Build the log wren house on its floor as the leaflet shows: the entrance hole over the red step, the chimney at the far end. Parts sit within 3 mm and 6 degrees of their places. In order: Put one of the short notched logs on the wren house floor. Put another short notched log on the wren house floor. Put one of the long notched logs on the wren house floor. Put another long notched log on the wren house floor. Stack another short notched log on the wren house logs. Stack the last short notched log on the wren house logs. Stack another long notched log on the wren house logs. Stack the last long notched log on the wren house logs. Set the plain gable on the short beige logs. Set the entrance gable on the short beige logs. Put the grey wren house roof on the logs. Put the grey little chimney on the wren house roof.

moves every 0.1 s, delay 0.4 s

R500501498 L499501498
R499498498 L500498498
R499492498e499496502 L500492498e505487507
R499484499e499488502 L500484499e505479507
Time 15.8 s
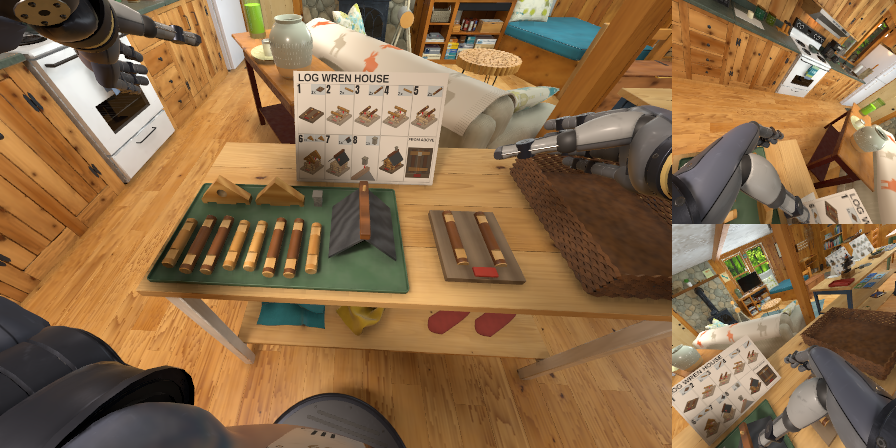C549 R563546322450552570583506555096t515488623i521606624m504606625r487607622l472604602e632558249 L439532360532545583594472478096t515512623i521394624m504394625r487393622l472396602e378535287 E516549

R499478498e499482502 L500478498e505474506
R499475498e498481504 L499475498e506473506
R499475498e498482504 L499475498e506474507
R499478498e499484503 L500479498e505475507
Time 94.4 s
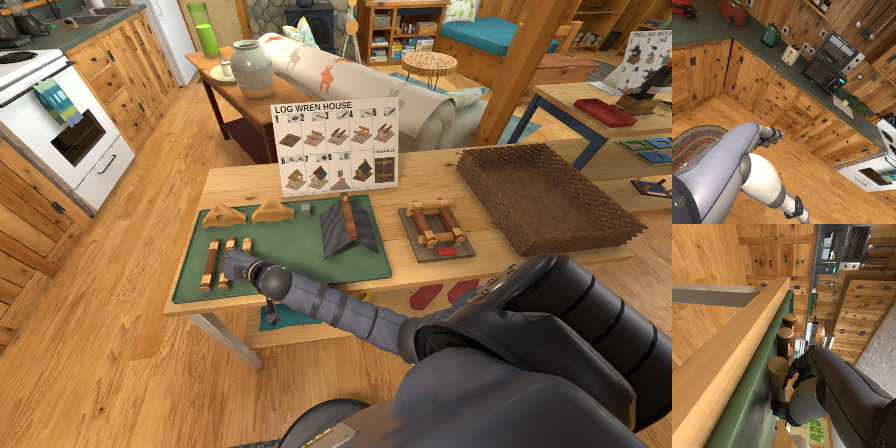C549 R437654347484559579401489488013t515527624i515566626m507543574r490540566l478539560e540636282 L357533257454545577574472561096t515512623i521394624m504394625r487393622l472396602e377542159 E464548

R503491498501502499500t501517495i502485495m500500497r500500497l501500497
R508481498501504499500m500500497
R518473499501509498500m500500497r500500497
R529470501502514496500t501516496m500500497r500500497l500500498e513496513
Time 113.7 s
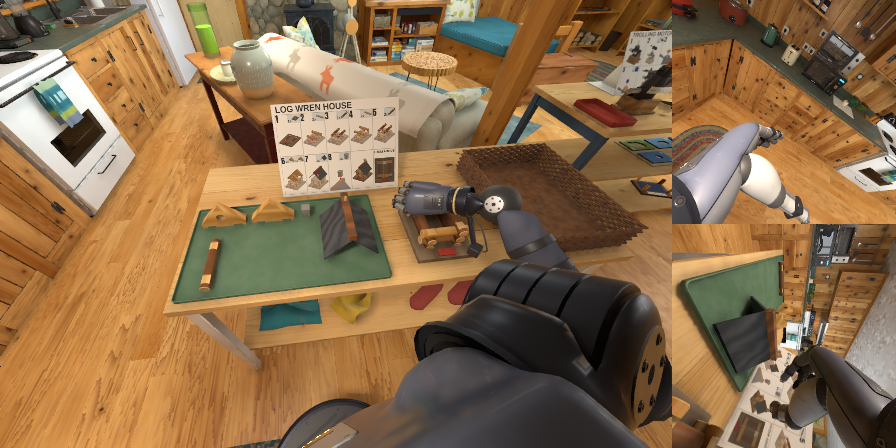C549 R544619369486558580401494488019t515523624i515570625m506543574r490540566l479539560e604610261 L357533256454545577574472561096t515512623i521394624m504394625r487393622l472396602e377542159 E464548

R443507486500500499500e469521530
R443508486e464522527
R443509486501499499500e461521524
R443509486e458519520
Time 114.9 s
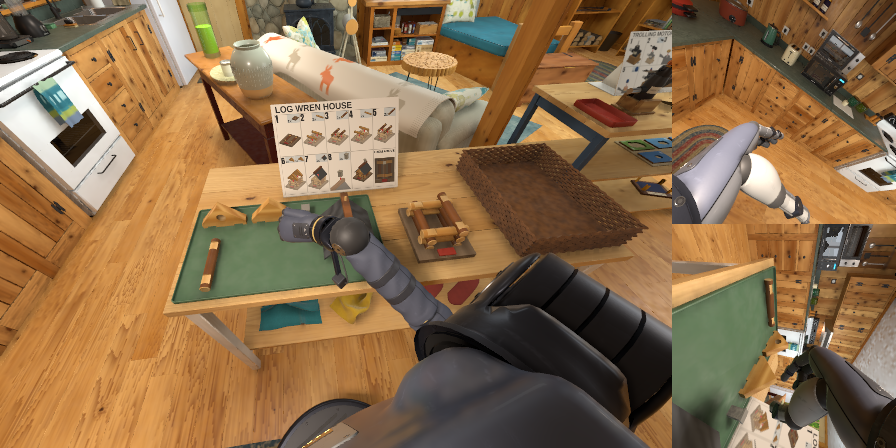C549 R473627356488557581401497488019t515523624i515570625m506543574r490540566l479539560e560635279 L357533256454545577574472561096t515512623i521394624m504394625r487393622l472396602e377542159 E464548

R447515488e482487537
R447516488e479485536
R448517488500500499500e477483536
R450517489e476481533
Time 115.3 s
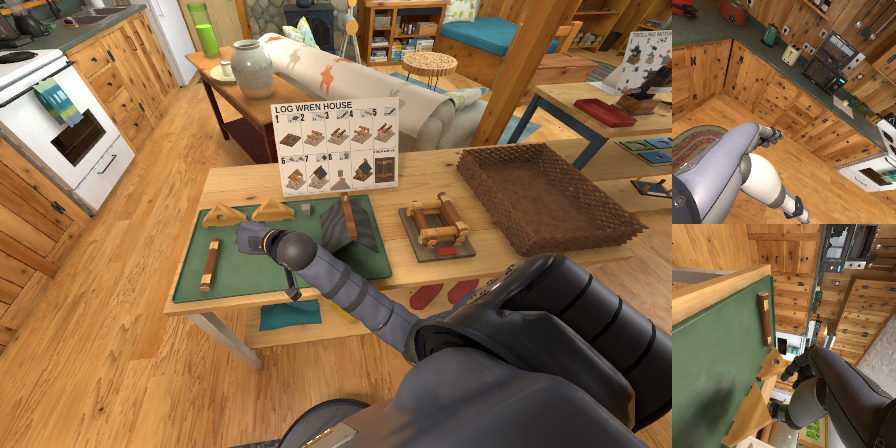C549 R449631352489557581401498488019t515523624i515570625m506543574r490540566l479539560e542637282 L357532257454545577574472561096t515512623i521394624m504394625r487393622l472396602e377542159 E464548

R454517490e475485520
R465515492
R477513493
R489509496
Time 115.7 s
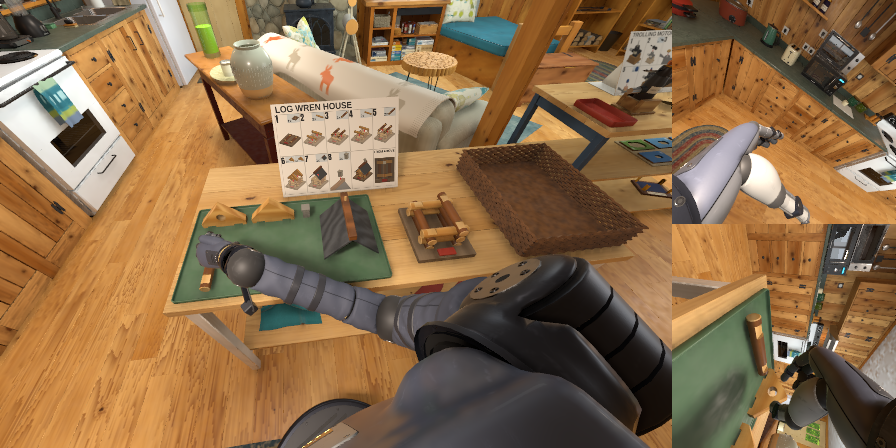C549 R426637347490556582401500488019t515523624i515570625m506543574r490540566l479539560e529632292 L357532257454545577574473561096t515512623i521394624m504394625r487393622l472396602e377541159 E464548

R497505498500499500500
hold
hold
hold
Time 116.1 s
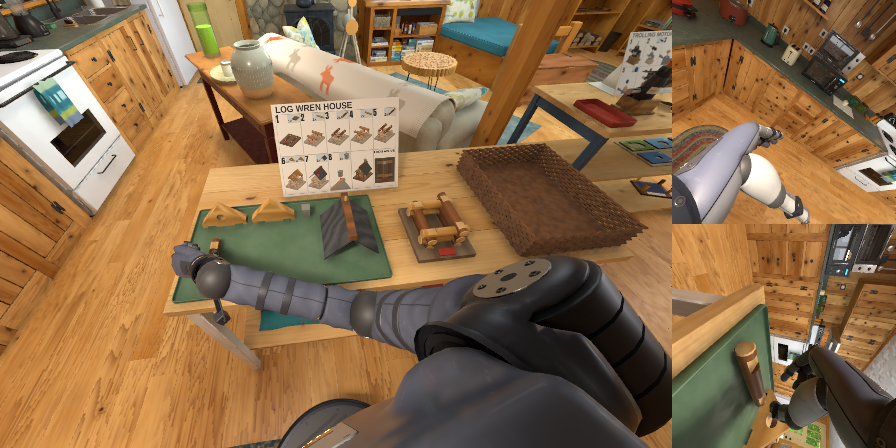C549 R413643345490557582401500488019t515523624i515570625m506543574r490540566l479539560e517628294 L357533257454545577574472561096t515512623i521394624m504394625r487393622l472396602e377542159 E464548

R500501500
R500502501
R501502501
R501502500
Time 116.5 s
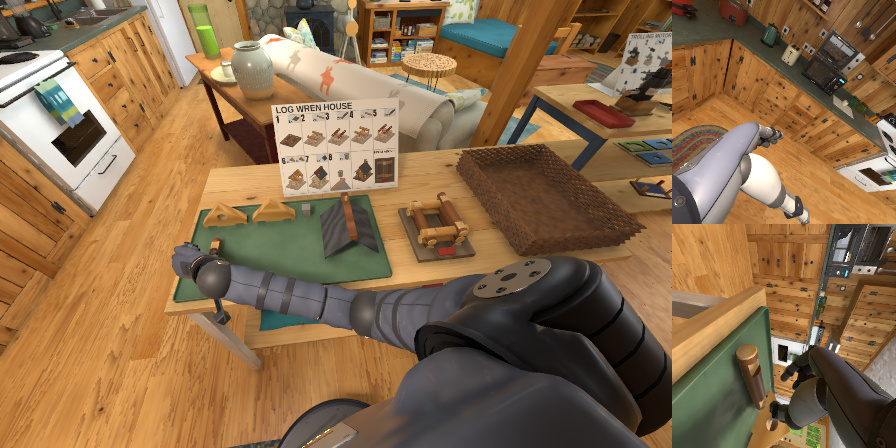C549 R413643346490557582401500488019t515523624i515570625m506543574r490540566l479539560e517628295 L358533258454545577574472561096t515512623i521394624m504394625r487393622l472396602e377541161 E464548

hold
hold
hold
R499507498
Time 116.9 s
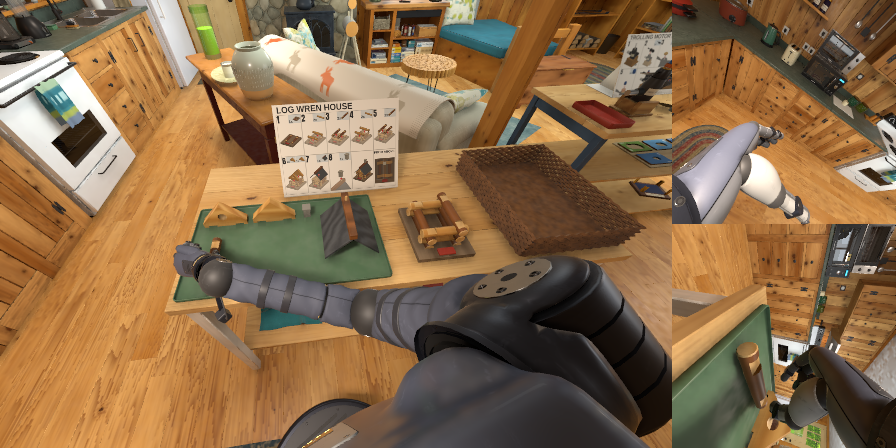C549 R414644347490557582401500488019t515523624i515570625m506543574r490540566l479539560e518628296 L358533258454545577574472561096t515512623i521394624m504394625r487393622l472396602e377540162 E464548

R499514497
R499517497
R500517497
R500514497
R499512498
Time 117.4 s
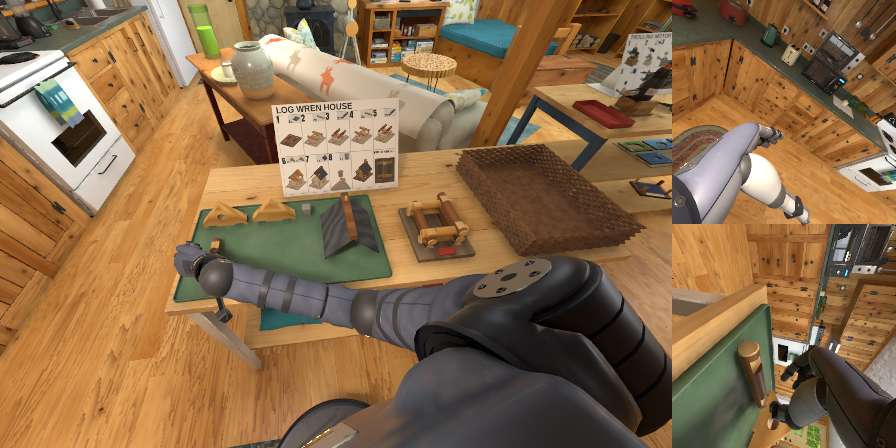C549 R414645347490557582401500488019t515523624i515570625m506543574r490540566l479539560e518628295 L358533258454545577574472561096t515512623i521394624m504394625r487393622l472396602e377540162 E464548

R499509498
R500507498
hold
hold
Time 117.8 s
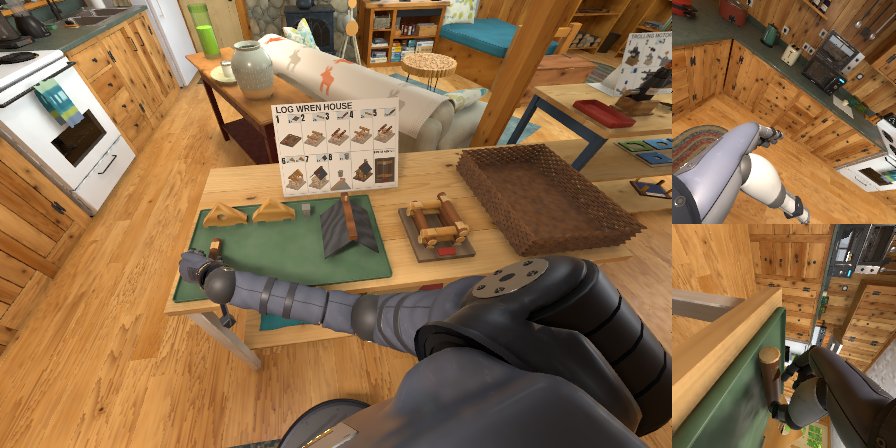C549 R414651346490557582401500488019t515523624i515570625m506543574r490540566l479539560e518629293 L358533258454545577574472561096t515512623i521394624m504394625r487393622l472396602e377541161 E464548

R499501498
hold
Rt500504500i500496500
R500501498500500499500t500505500i500495500
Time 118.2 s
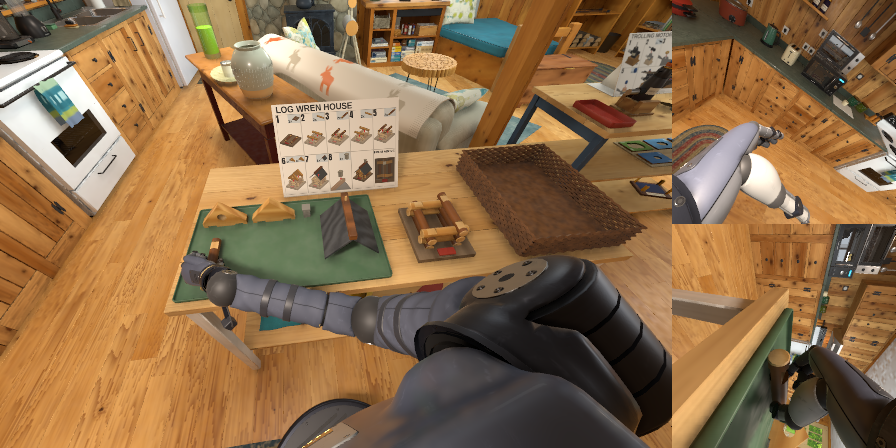C549 R413654346490557582401500488019t515523624i515570625m506543574r490540566l479539560e518630292 L357533258454545577575472561096t515512623i521394624m504394625r487393622l472396602e377541161 E464548

R499501498i500495500
Rt500504500i500495500
Rt501500500i500499500
Rt501506499i501493498m500500499r500500499l500500499
R500501499t501512497i502488496m500500497r500500497l501500497
Rt501516495i502485495
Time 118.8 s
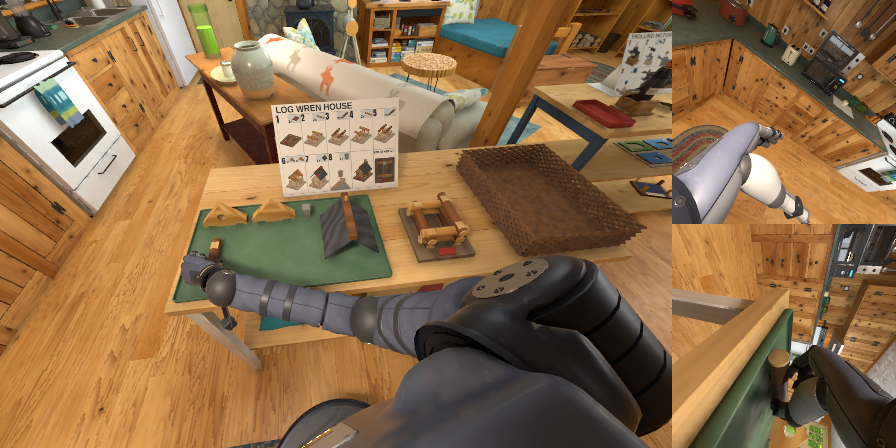C549 R413654346490557582401500488013t515527624i515567626m506543574r490540566l479539560e518630292 L357533258454545577574472561096t515512623i521394624m504394625r487393622l472396602e377541161 E464548

R500499499m500500497r500500497l501501497
R502490500499500500500t501516496i502485496m500500497r500500497l501500497
R506478503498500499500t501515496m500500497l500500498
R515467510495501497500m500500497r500500497l500500498
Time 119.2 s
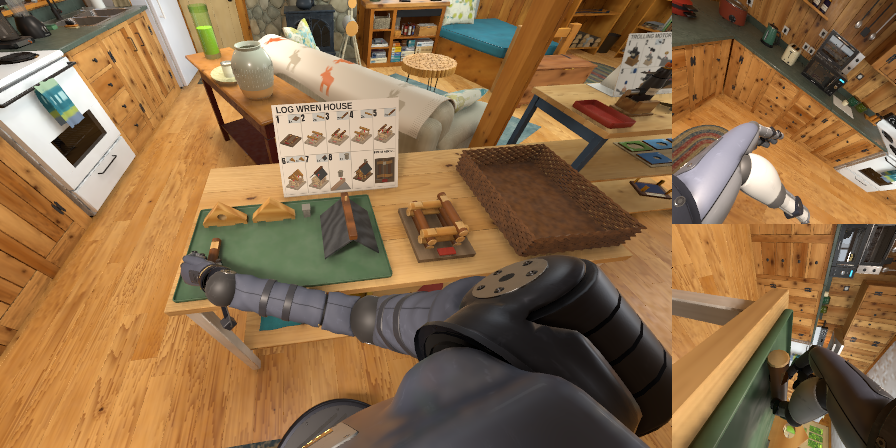C549 R413654346490557582401500488011t515528624i516564625m506543573r490540565l479539558e518630293 L358533258454545577574472561096t515512623i521394624m504394625r487393622l472396602e377541161 E464548

R524462516492500495500e519479547
R533463520490500494500i502485495m500500497r500500497l500501498e526475552
R540467523489500493500
R544472523489500494500m500500497r499501498l500501498
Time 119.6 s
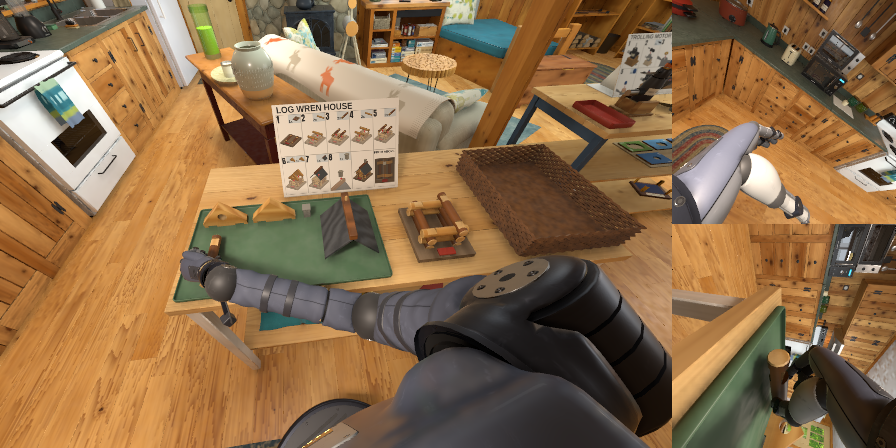C549 R415649347490558581401501488010t515529624i516564625m506544569r491540561l479539555e519629295 L358533258454545577574472561096t515512623i521394624m504394625r487393622l472396602e377540162 E464548

R546475522491500494500
R548478520492500495500
R549480518493500495500m500501498r500502499l500501499
R549482515494500496500
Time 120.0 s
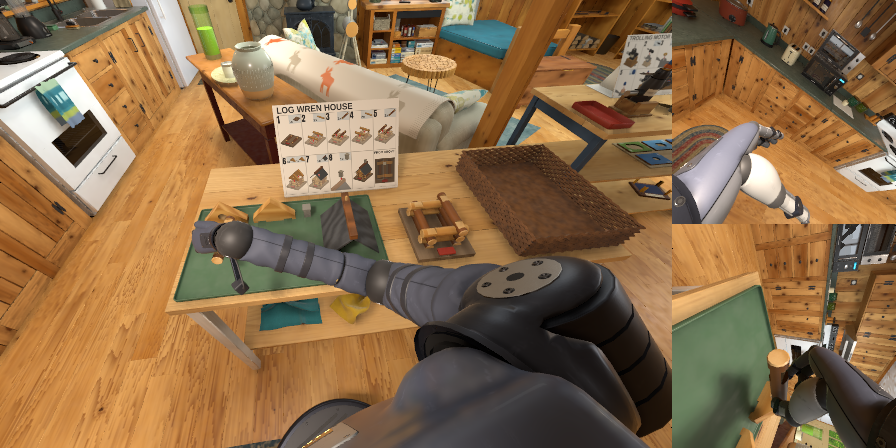C549 R429634356495569572401507487010t515529624i515564625m506544566r491540558l479540553e527621312 L358533259454545577574472561096t515512623i521394624m504394625r487393622l472396602e377540163 E464548

R550483513495500496500
R551486512496501497500
R553488513497501498500
R555491513498500498500e551485498
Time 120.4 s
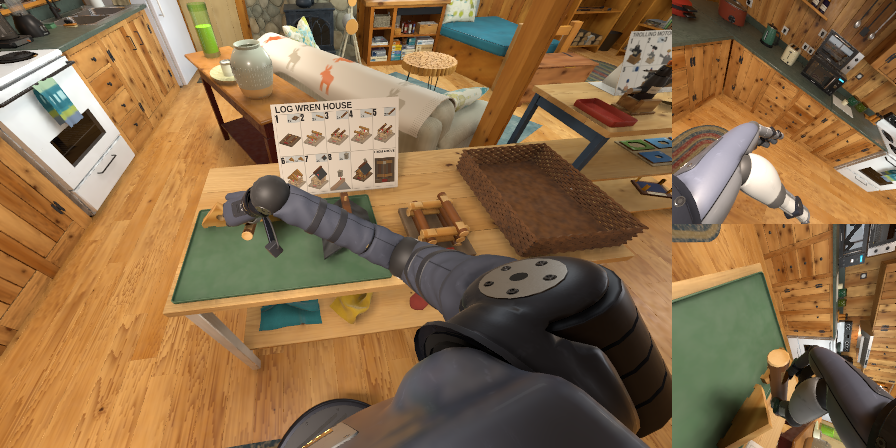C549 R448625363500578563402512486011t515529624i515564625m506544564r490541557l478541551e539615318 L357532257454545576575473561096t515512623i521394624m504394625r487393622l472396602e376541159 E464548

R555492512
R554494509
R555495508
R555497506502500501500
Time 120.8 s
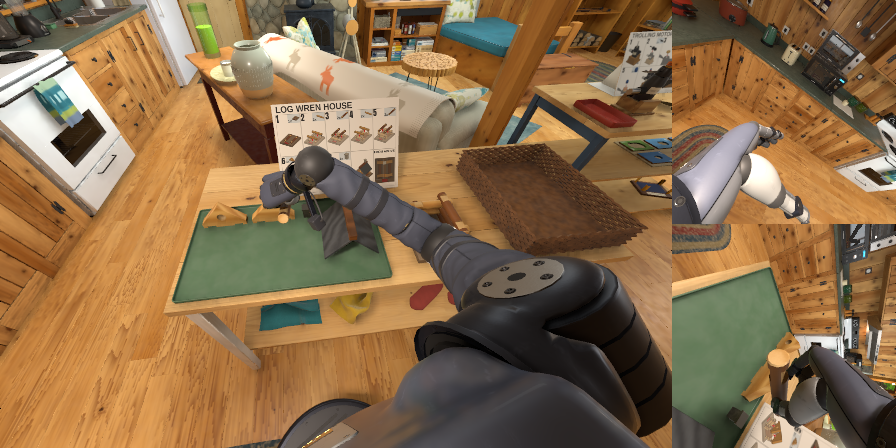C549 R471619370503581558402514485011t515529624i515564625m506545562r490542556l478542551e558609322 L357533256454545577574472561096t515512623i521394624m504394625r487393622l472396602e377542159 E464548

R556498506503500502500e552480474
R556500504504500502500e544485469
R555501503505501502500e535495464
R555504501506501502500e524508459
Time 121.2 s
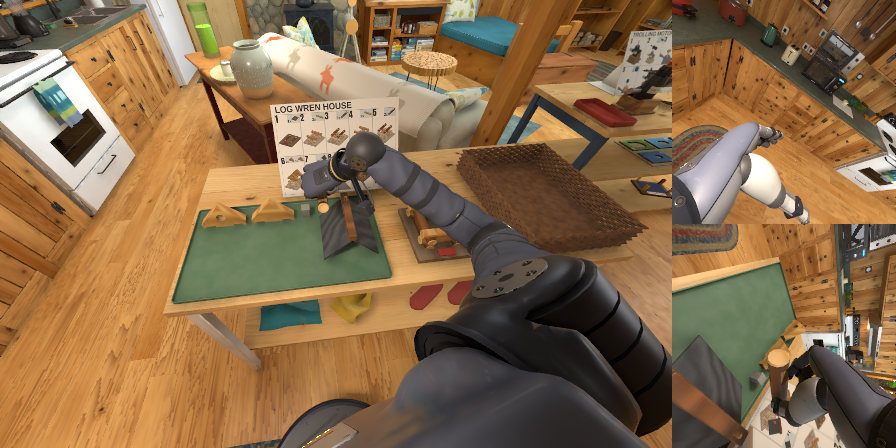C549 R495616374503581558402515485011t515529624i515564625m506545562r490542556l478542551e580602318 L357533256454545577575472561096t515512623i521394624m504394625r487393622l472396602e377542159 E464548

R556507499506500503500e514520457
R557510498507500504500
R557513497508501505500
R556517495509501505500
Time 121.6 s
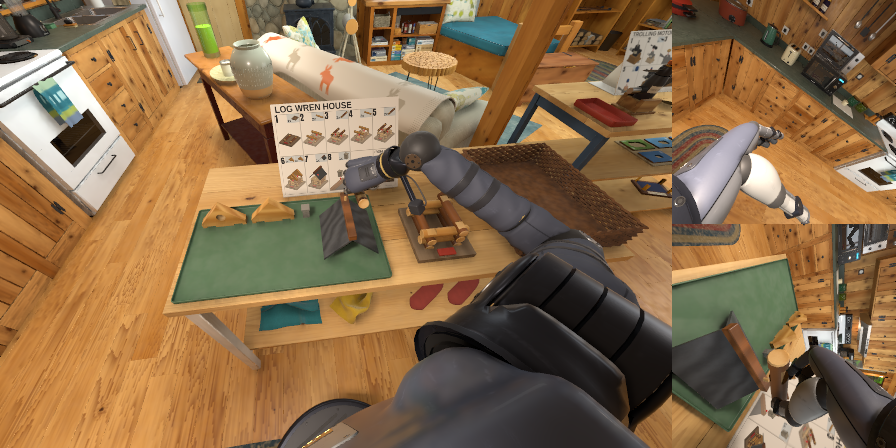C549 R519615377500578563402511485011t515529624i515564625m506545562r490542556l478542551e600595303 L357532256454545577575472561096t515512623i521394624m504394625r487393622l472396602e377542159 E464548

R554522494510501505500
R548529493509501505500
R539533493508501505500
R524531494506500503500
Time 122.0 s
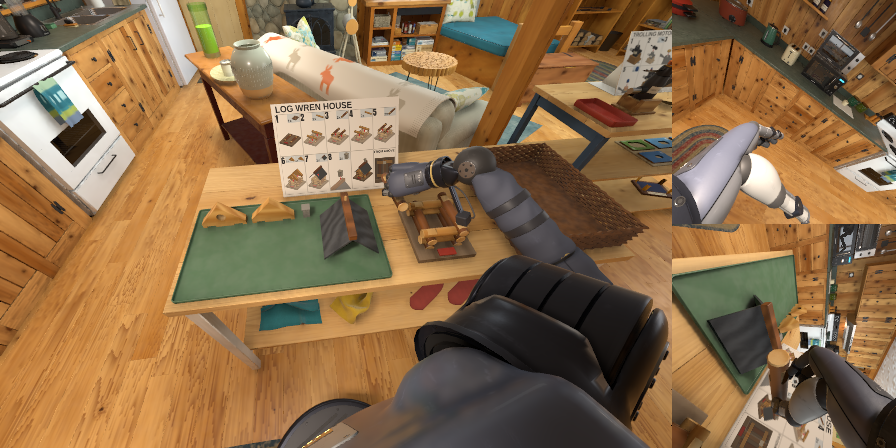C549 R543617378495570571401507486011t515529624i515564625m506545562r490542556l478542551e605605281 L357532256454545577575472561096t515512623i521394624m504394625r487393622l472396602e377542159 E464548

R510525496503500501500
R502514498501500500500
hold
hold
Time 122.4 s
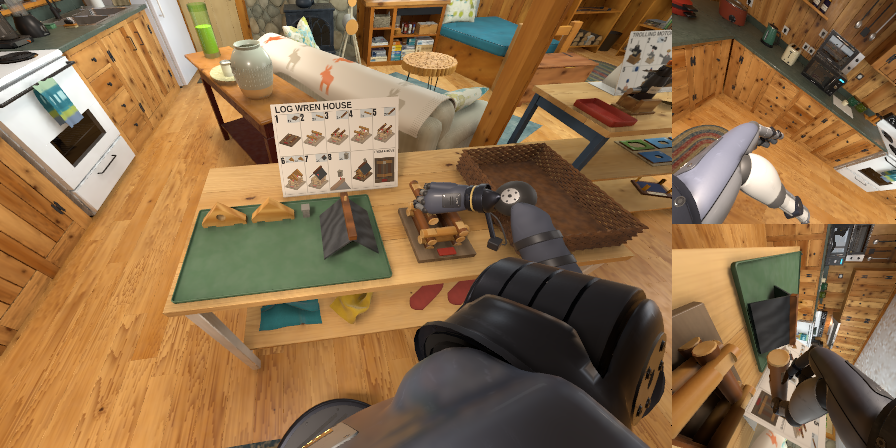C549 R564628376490559580401501487011t515529624i515564625m506545562r490542556l478542551e601614263 L357532256454545577574472561096t515512623i521394624m504394625r487393622l472396602e377542159 E464548

R499500497
R499501497
R499502496
R499503496499500501500
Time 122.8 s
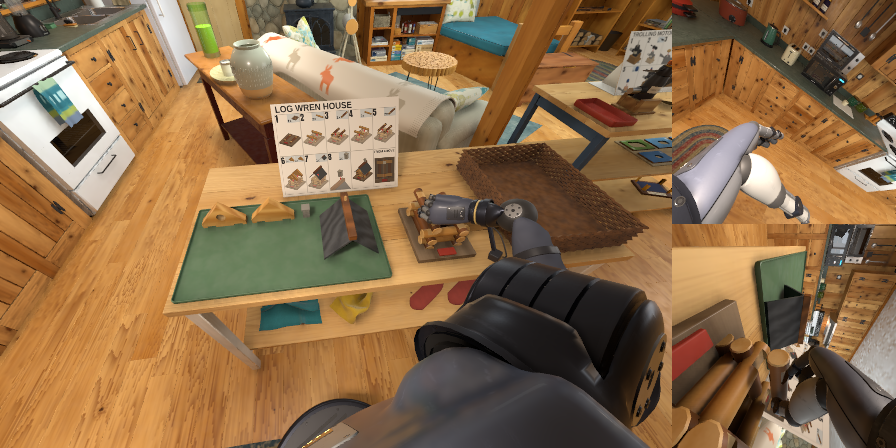C549 R567634376490557582401500487011t515529624i515564625m506545562r490542556l478542551e598617259 L357532256454545577574472561096t515512623i521394624m504394625r487393622l472396602e377542159 E464548

R499504496
R499506497
R499507498
R499508498
R498507498
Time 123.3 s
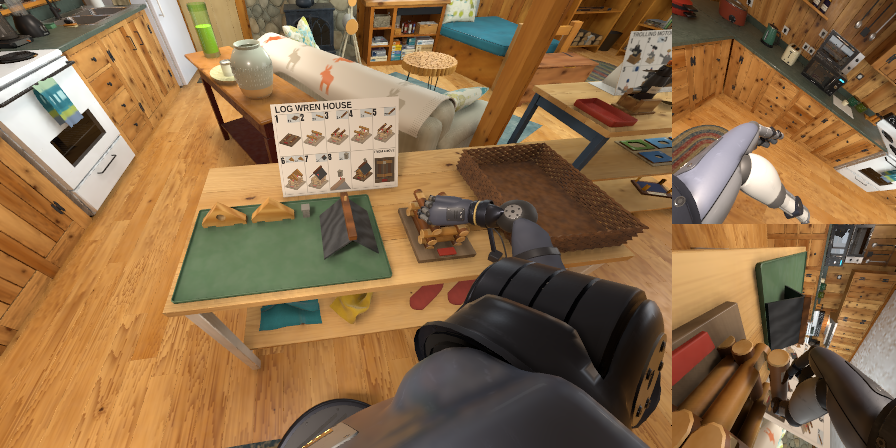C549 R567635375489557581401500487011t515529624i515564625m506545562r490542556l478542551e598617259 L357532256454545577574472561096t515512623i521394624m504394625r487393622l472396602e377542159 E464548

R498506498
R499505497
R500504497
hold
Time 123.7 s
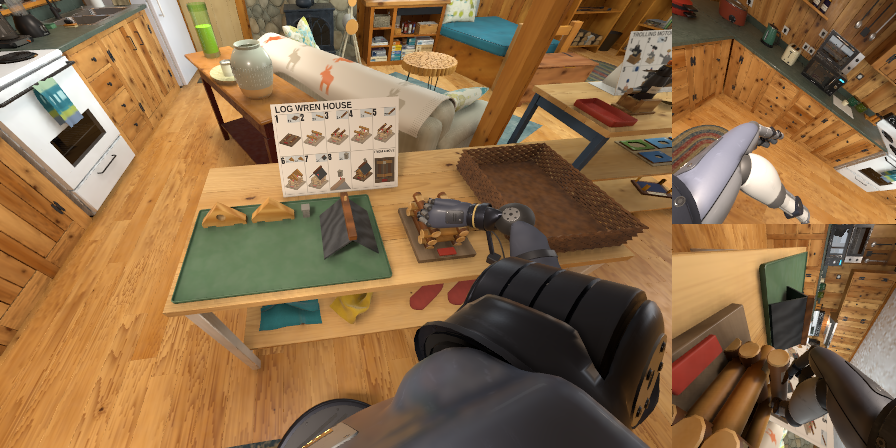C549 R567638375489557581401499487011t515529624i515564625m506545562r490542556l478542551e597618259 L357532256454545577574472561096t515512623i521394624m504394625r487393622l472396602e377542159 E464548

R499501498
hold
hold
Rt501508498i501492498
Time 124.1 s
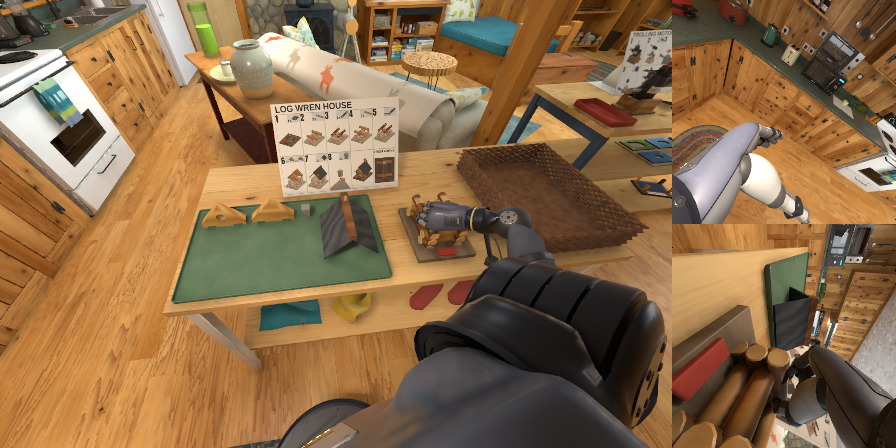C549 R567640375489557581401499487011t515529624i515564625m506545562r490542556l478542551e596618258 L357532256454545577574472561096t515512623i521394624m504394625r487393622l472396602e377542159 E464548

Rt501500500i500499500
Rt500498500i500501500
Rt500497500i500503500
Rt500497500i500504500
R498499498t500493500i500508500m500499503r500499502l500499501
R495489498499500501500t500493500i500508500m500499507r500497503l501497503
R491480499497502503500m500499509r500499506l501498505
R482474501493505506500r500499504
R473474502490507508500m500500505r500500503l500500502
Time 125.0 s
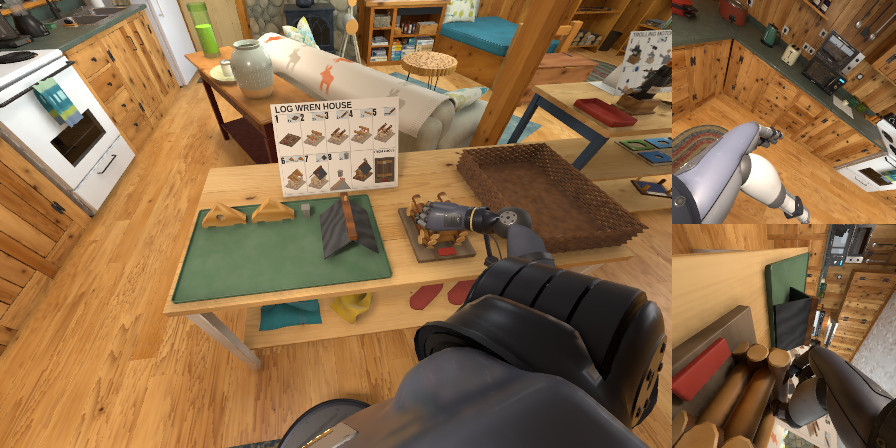C549 R567640375489557581401499487016t515525624i515568626m506545562r490542556l478542551e596618258 L357532256454545577574472561096t515512623i521394624m504394625r487393622l472396602e377542159 E464548

R468477503488507509500r500500502l500500503
R466482503487508510500r500500502
R466485503487509511500r500500502l500500503
R466488503487508511500r500500502
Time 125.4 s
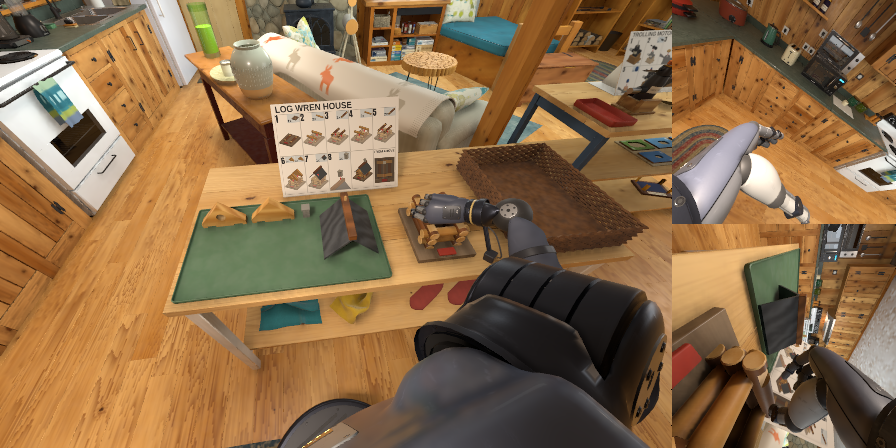C549 R563633376489561578401494491026t515519624i515575626m506543571r490540562l479539555e598617261 L357532256454545577574472561096t515512623i521394624m504394625r487393622l472396602e377542159 E464548

R467490503486508510500r500500502
R467491503486508510500
R467492503487508511500
R466493503487509511500
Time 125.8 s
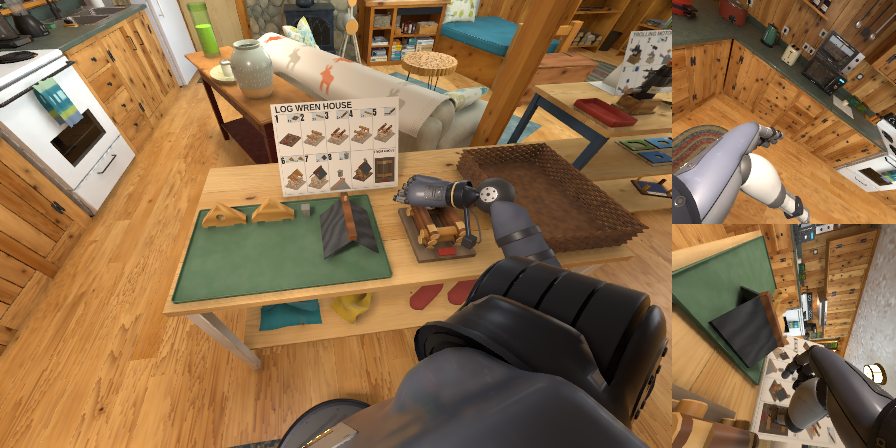C549 R549625378488573567402479505026t515518624i515576626m506543574r490540564l479539558e599615269 L357532256454545577574472561096t515512623i521394624m504394625r487393622l472396602e377542159 E464548

R466494502487509510500
R467495502487508510500
R467495503487508510500
R467496503487508510500
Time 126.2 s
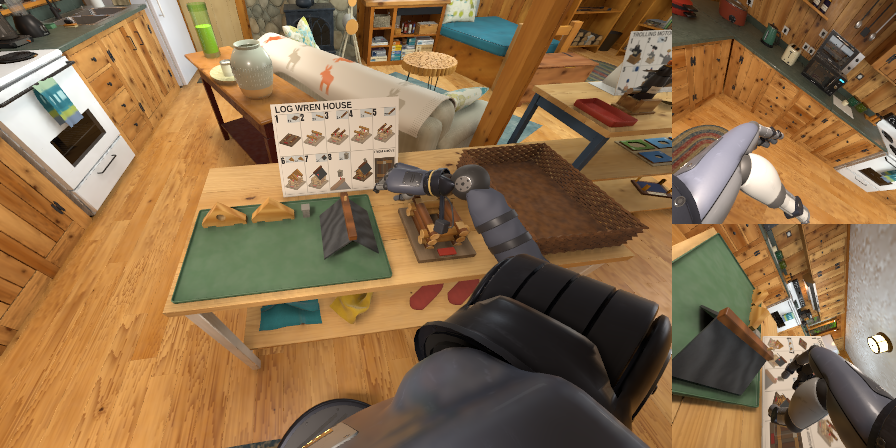C549 R535621380483583553408468522026t515518624i515576626m506543574r490540566l478539559e597614280 L357532256454545577574472561096t515512623i521394624m504394625r487393622l472396602e377542159 E464548

R467497503487508511500
R467498503487508511500
R467498503487508510500
R467499502487508510500
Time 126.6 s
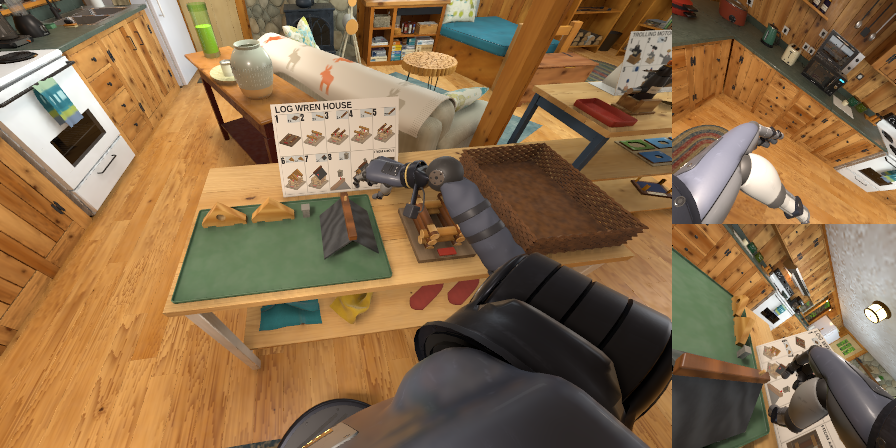C549 R521619381476589538418461541026t515518624i515576626m506543574r490540566l478539559e591616289 L357532256454545577574472561096t515512623i521394624m504394625r487393622l472396602e377542159 E464548

R467500502487509510500
R467501502487509510500
R467500503487508510500
R468501503487508510500
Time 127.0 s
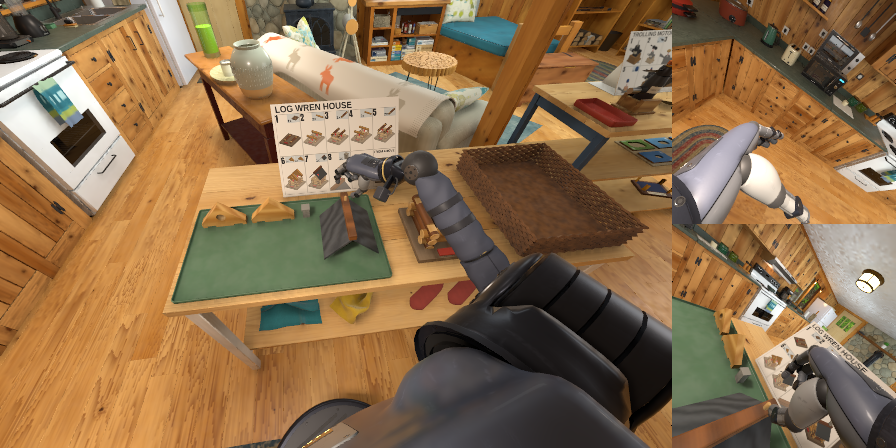C549 R507618384466591524430459558026t515518624i515576626m506543574r490540566l478539559e581619297 L357532256454545577574472561096t515512623i521394624m504394625r487393622l472396602e377542159 E464548

R468502502487508510500
R467503502487508510500
R467504502487508510500
R468505502487509509500e464501507
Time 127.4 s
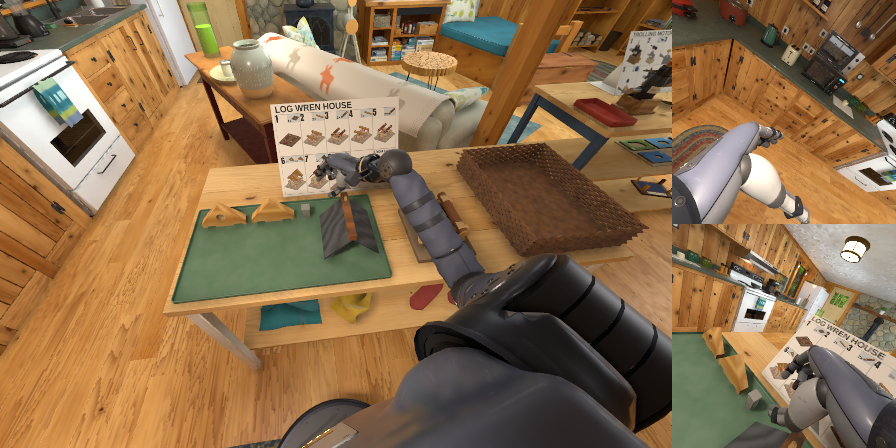C549 R492618385454588511445462574026t515518624i515576626m506543574r490540566l478539559e568623302 L357532256454545577574472561096t515512623i521394624m504394625r487393622l472396602e377542159 E464548

R468506502487509509500
R467507502487508510500
R467508502487508510500
R468510502488508510500
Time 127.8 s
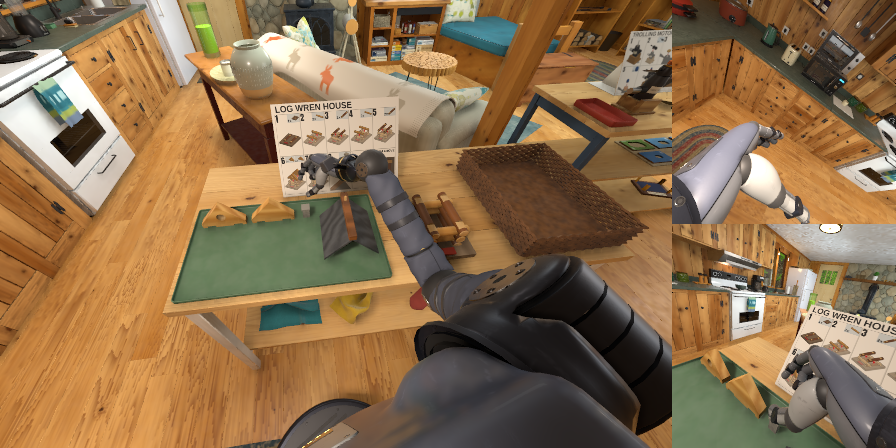C549 R478619387442581500460471587026t515518624i515576626m506543574r490540566l478539559e554626304 L357532256454545577574472561096t515512623i521394624m504394625r487393622l472396602e377542159 E464548

R470513502488508509500e477494506
R472516501489508508500e487493510
R479516500492506506500e495493511
R488517499495503503500e501494511
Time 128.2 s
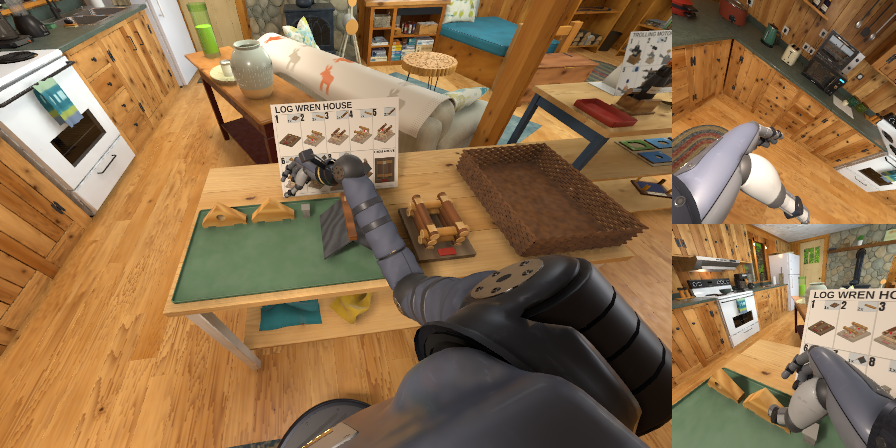C549 R464622389430571493475485596026t515518624i515576626m506543574r490540566l478539559e539627303 L357533256454545577574472561096t515512623i521394624m504394625r487393622l472396602e377542159 E464548

R495511498498501501500e504493511
hold
hold
R499500497
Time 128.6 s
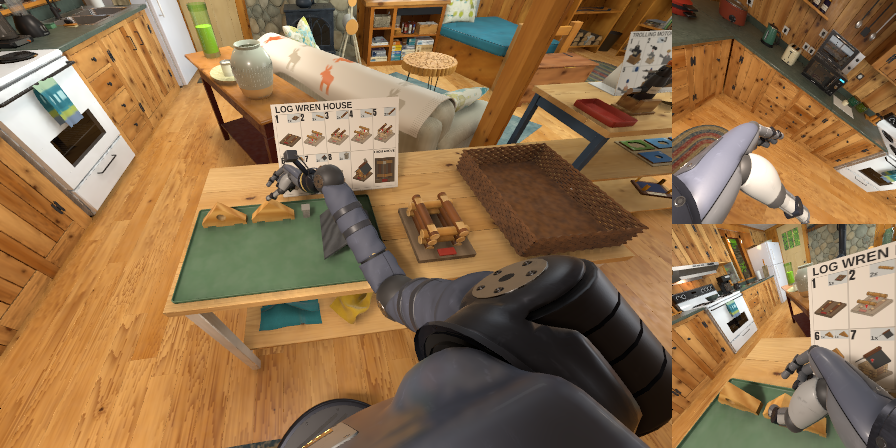C549 R452627391421560490487498599026t515518624i515576626m506543574r490540566l478539559e532627302 L357533256454545577574472561096t515512623i521394624m504394625r487393622l472396602e377542159 E464548

hold
R499500497500500500500
R499504497
R499510497
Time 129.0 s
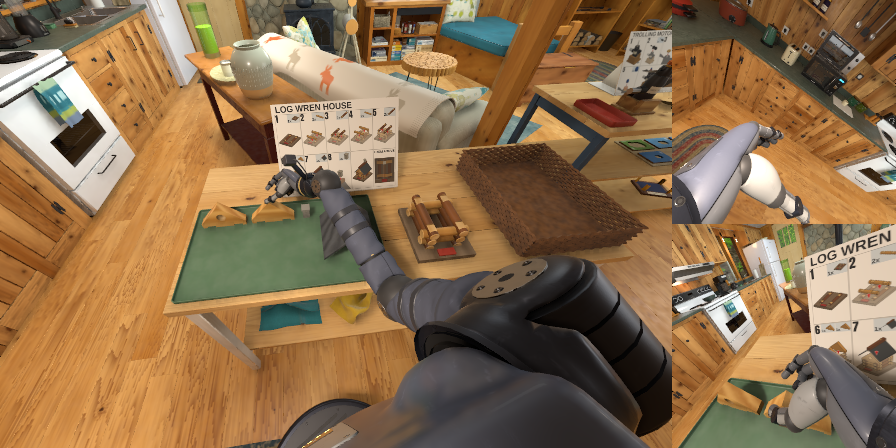C549 R451630391420559490488500599026t515518624i515576626m506543574r490540566l478539559e532628302 L357533256454545577574472561096t515512623i521394624m504394625r487393622l472396602e377542159 E464548

R499515498
R499516498
R499515497
R499513497
R499510497
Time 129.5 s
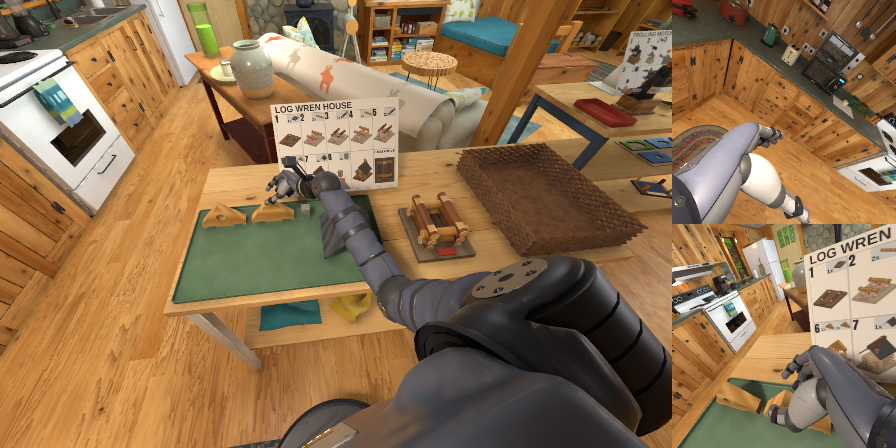C549 R451632391420559490488500599026t515518624i515576626m506543574r490540566l478539559e532628301 L357533256454545577574472561096t515512623i521394624m504394625r487393622l472396602e377542159 E464548

R499507497
R499505496
hold
hold
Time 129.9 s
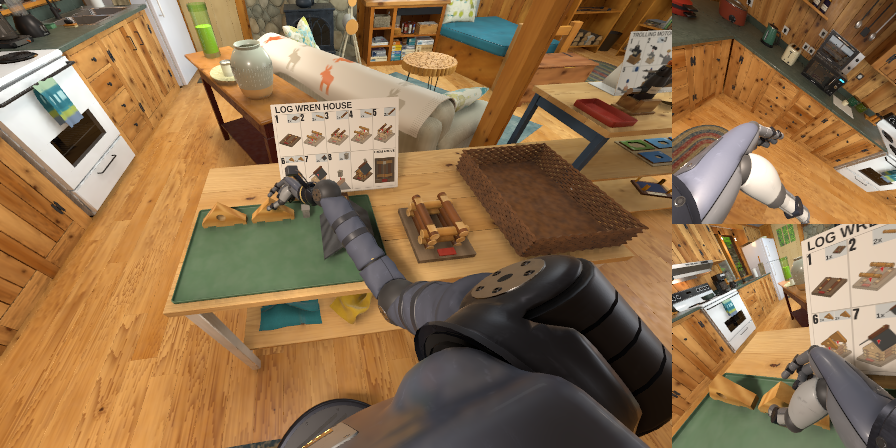C549 R451638391420559490488500599026t515518624i515576626m506543574r490540566l478539559e532629300 L357533256454545577574472561096t515512623i521394624m504394625r487393622l472396602e377542159 E464548

hold
hold
hold
R498499496
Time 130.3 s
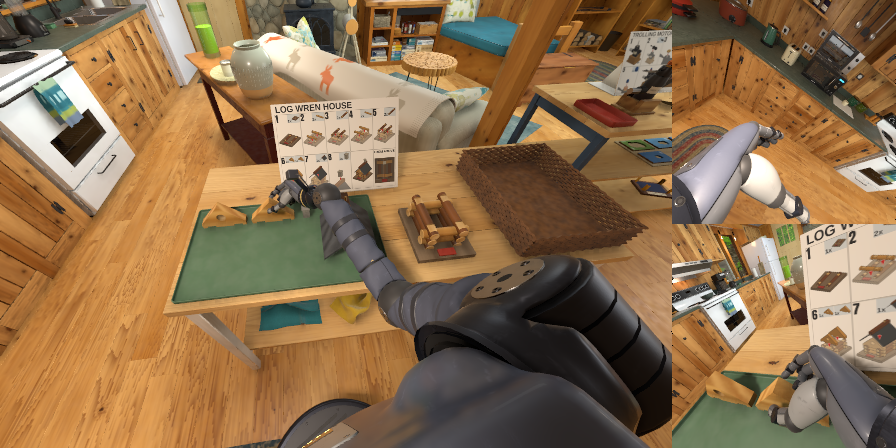C549 R451641391420559490488500599026t515518624i515576626m506543574r490540566l478539559e533629299 L357533256454545577574472561096t515512623i521394624m504394625r487393622l472396602e377542159 E464548

R498499495
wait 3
Rt500505500i500494500
R499501498t500512500i500488500
Ri500487500
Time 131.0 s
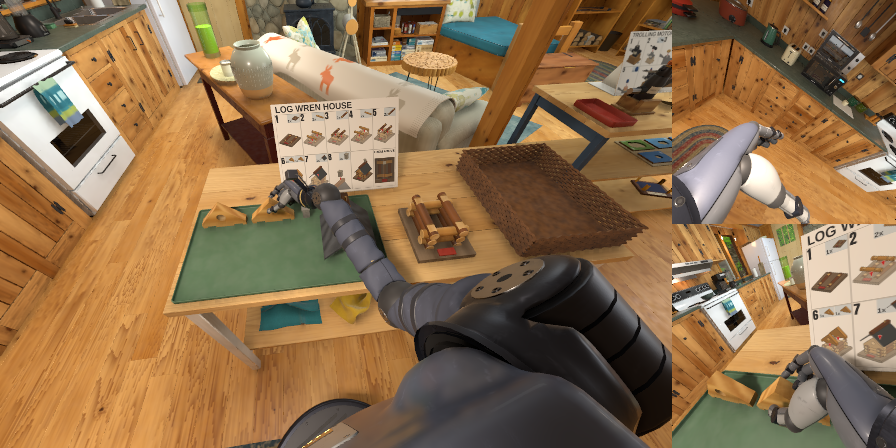C549 R451640390420559490488500599026t515518624i515576626m506543574r490540566l478539559e533629299 L357533256454545577574472561096t515512623i521394624m504394625r487393622l472396602e377542159 E464548

Rt500509500i500494500
Rt500499500i500497499
Rt501506498i501490497m500500499r500500499l501500499
Rt502514496i503483495m500500497r500500497l501500497
Rt502520493i503480493
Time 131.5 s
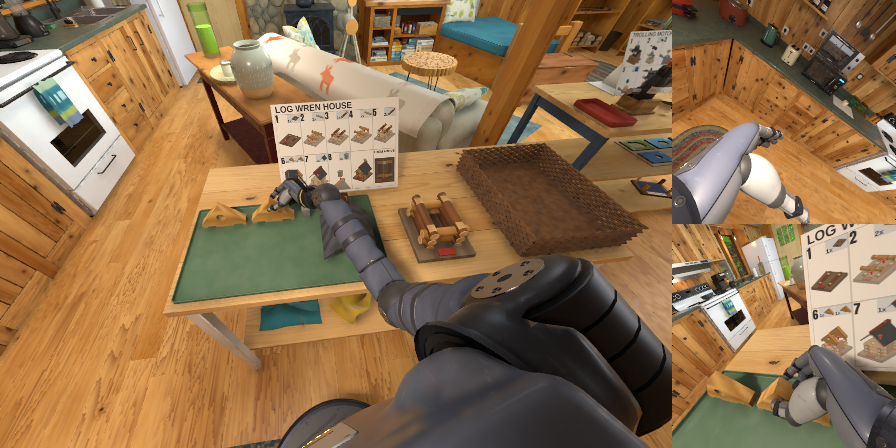C549 R451641391420559490488500599012t515527625i515566626m506543574r490540566l478539559e532629299 L357533256454545577574472561096t515512623i521394624m504394625r487393622l472396602e377542159 E464548

Rt502520494m500500497r500500497l501500497
R499498497t502521494m500500497r500500497l501500498
R500487496t502520494i503481493m500500497r500500497l500500498
R501474496m500500497r500500497l500500498
